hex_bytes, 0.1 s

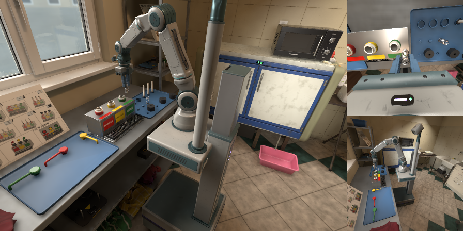R -279 452 1089, 0 100 0, 46 0 89, 23. Base. Camera 1483, 2 52 85, 100 -5 0

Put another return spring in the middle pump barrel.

81D6D97EC800800800FF6800800800
